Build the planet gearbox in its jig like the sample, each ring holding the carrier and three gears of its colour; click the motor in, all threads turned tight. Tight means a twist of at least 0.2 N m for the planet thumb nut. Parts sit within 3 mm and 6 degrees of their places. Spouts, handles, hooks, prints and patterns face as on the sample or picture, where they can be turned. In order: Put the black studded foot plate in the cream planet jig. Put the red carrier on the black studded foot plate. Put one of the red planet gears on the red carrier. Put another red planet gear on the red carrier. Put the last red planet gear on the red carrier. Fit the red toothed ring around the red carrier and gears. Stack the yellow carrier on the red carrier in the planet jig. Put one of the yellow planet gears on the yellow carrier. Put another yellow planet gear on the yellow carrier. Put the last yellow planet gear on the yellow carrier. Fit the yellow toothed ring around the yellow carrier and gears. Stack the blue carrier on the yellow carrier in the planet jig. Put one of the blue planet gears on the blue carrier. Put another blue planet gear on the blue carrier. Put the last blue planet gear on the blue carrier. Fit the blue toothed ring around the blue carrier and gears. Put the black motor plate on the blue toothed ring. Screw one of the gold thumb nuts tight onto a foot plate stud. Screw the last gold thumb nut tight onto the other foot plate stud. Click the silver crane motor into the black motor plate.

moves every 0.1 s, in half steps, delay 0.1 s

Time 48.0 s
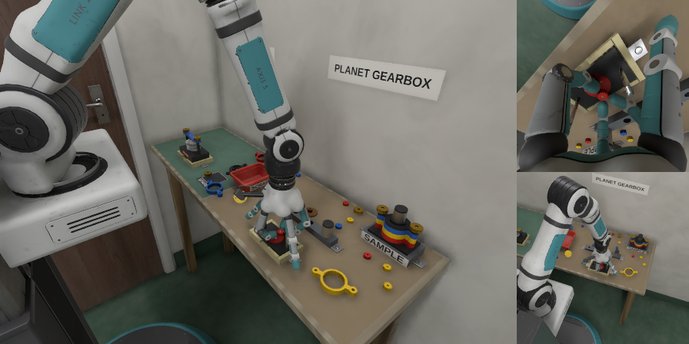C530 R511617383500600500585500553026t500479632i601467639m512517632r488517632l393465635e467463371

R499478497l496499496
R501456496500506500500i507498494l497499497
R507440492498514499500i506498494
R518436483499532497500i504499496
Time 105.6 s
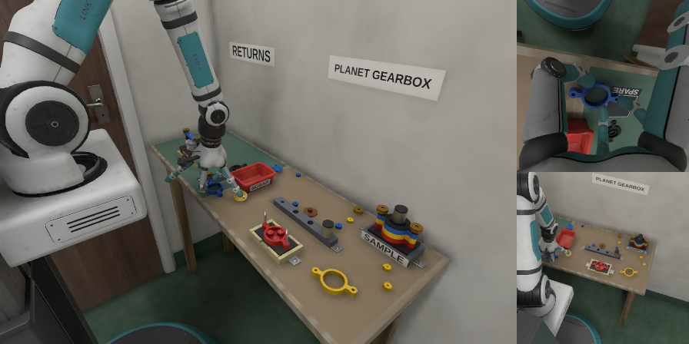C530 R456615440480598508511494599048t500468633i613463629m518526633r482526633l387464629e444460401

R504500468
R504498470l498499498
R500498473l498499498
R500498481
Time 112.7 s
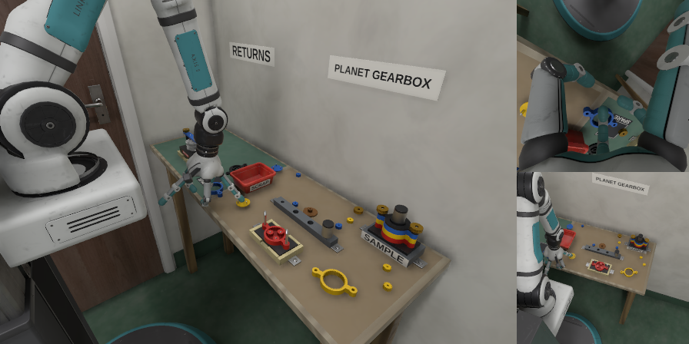C530 R454614421478598500469493595048t500468633i613463629m518526633r482526633l387463629e445457395

R501484496l499500499
hold
hold
hold
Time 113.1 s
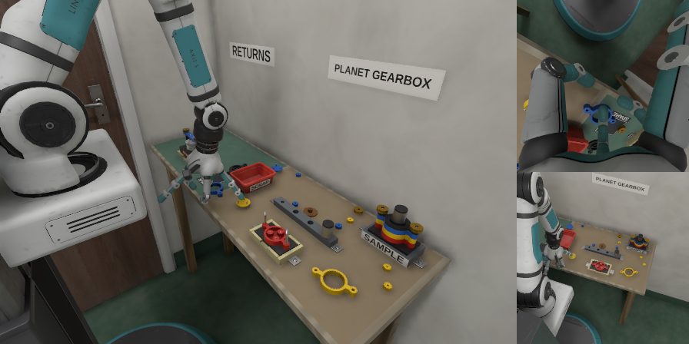C530 R455612421478598500469493595048t500468633i613463629m518526633r482526633l388463630e444456393

R501490498
R503478497500502500500
R514470496499508496500
R528472497496516492500
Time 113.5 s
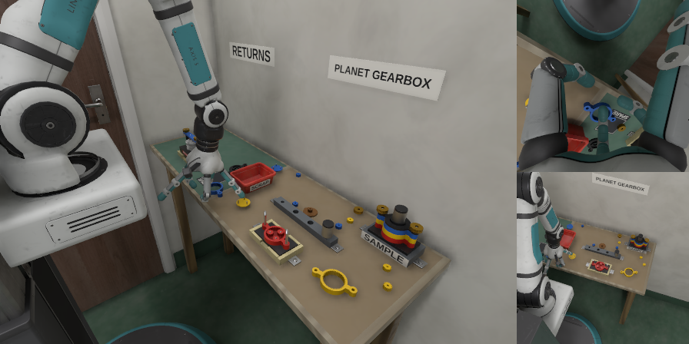C530 R455610421478598500469493595048t500468633i613463629m518526633r482526633l387463629e443455392

R549482497495526488500
R568492497494534485500
R583498496495538484500
R587502497497538482500
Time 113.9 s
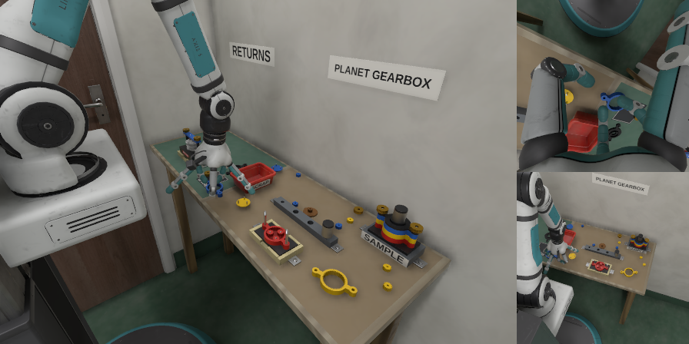C530 R465606421486599500487498599048t500468633i613463629m518526633r482526633l387463629e442453388

R577514496497536484500
R563524495499532485500
R539526496499522489500
R521522499500512494500
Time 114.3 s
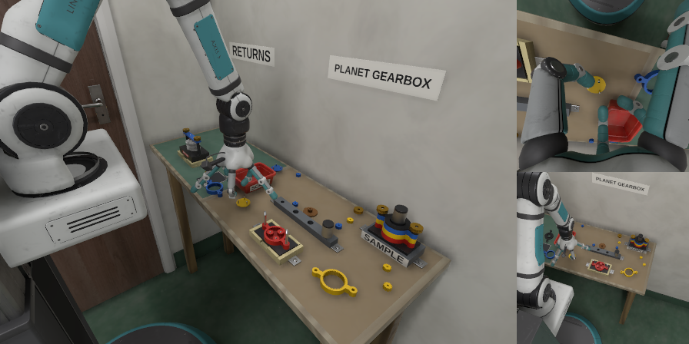C530 R482609420497600500513500599048t500468633i613463629m518526633r482526633l387463629e449456389

R507512498501506496500
R501502496501502498500
hold
hold
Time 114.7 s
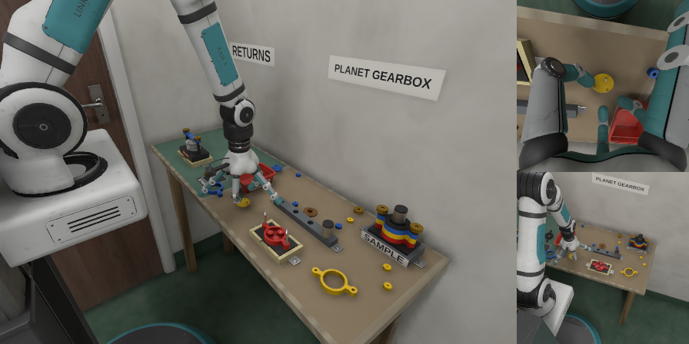C530 R485612420500600500519500598048t500468633i613463629m518526633r482526633l387463629e451458391

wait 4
R501500498
R501508498
R501516498
R500526500
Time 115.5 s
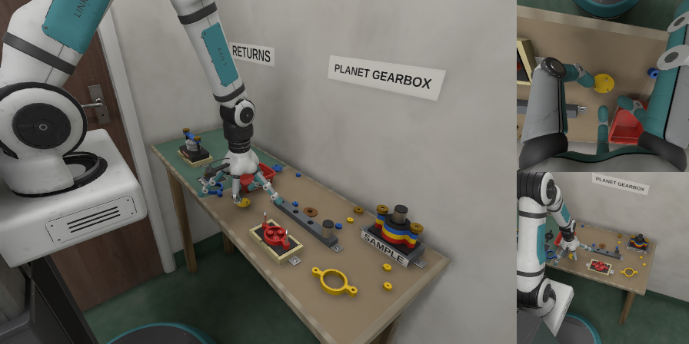C530 R485613420500600500519500598048t500468633i613463629m518526633r482526633l387463629e452459391

R500532500
R501526498
R501516498t500501500m499498500r501498500
R501508498t500505500m497495500r503495500
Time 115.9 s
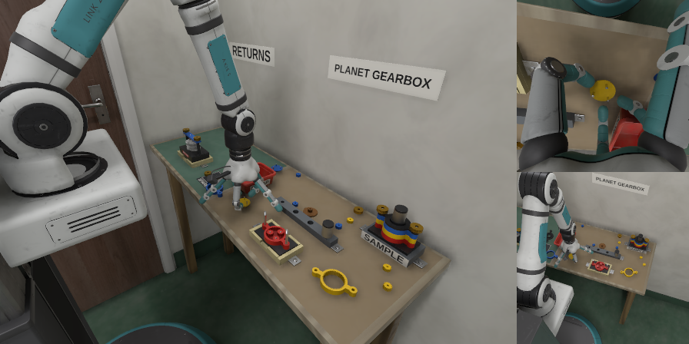C530 R485619421500600500519500598048t500468633i613463629m518526633r482526633l387463629e455463395

R499506497t500508500m495493500r505493500
Rt500510500m496494500r506491500
Rt500506500m497495500r503496500
Rt500502498i499500501m499499498r500499498l501500501
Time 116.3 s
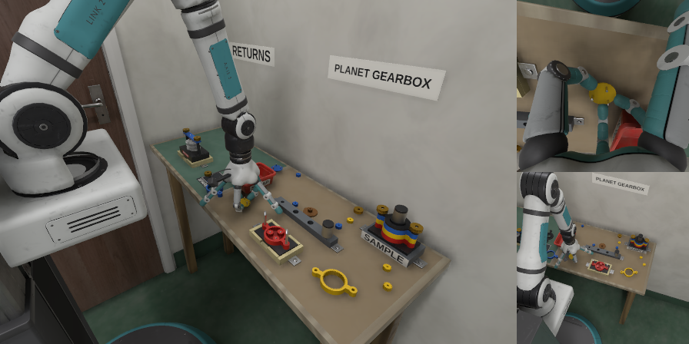C530 R485621421500600500519500598036t500474633i613463629m515521633r485521633l387463629e456464395

Rt500504497i496501503m498497497r501498497l505502504
Ri494502505l506502505
Ri494502505l506502505
Rt500505497i494502505r502497498l506502505
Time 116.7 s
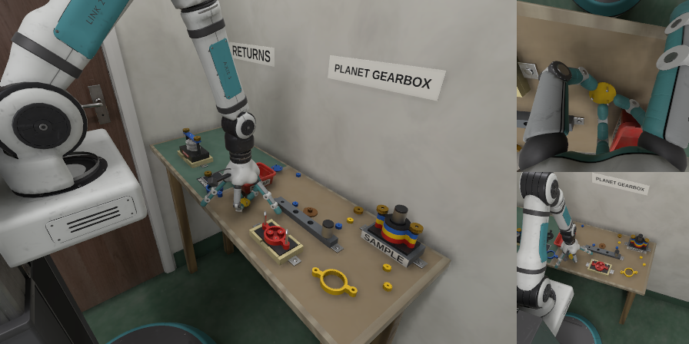C530 R485620421500600500519500598036t500474633i609464632m515521633r485521632l391465633e456464395

R501492498i494502505l506502505
R501480498i494502505l506502504
R502456492500504500500i494502504l506502504
R506434481500510500500i494502504l506502504
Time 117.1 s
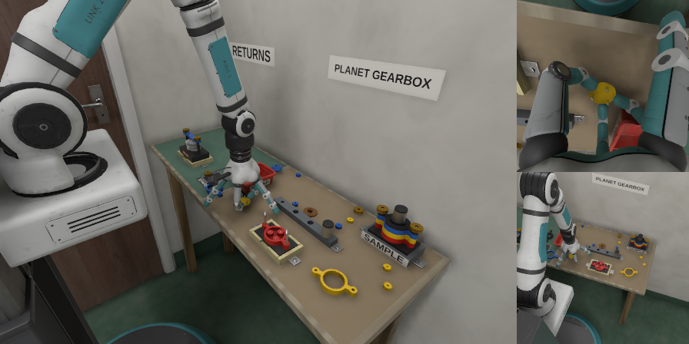C530 R485619421500600500519500598036t500474633i604466637m515521633r485521632l397466637e455462394

R519418460500524500500i495502503l507502504
R532414439500536500500i495502503l507502504
R546428416500546500500
R554448398500552500500i496501502l505502502
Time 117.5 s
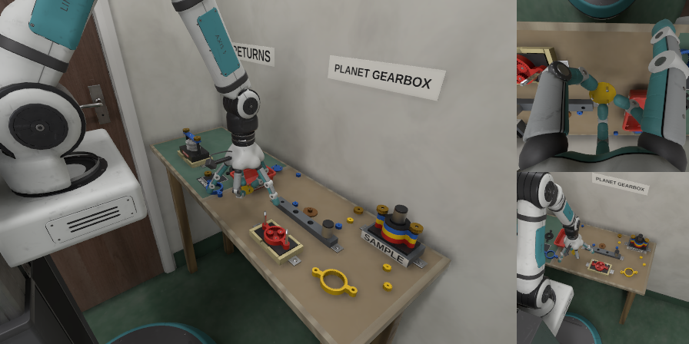C530 R488605415500600500531500595036t500474633i597468641m515521633r485521632l405469642e447453382

R559472391497556501500
R557490395498554499500i497501502r503497498l503501501
R549510409498548499500i497501501
R538526428498542499500
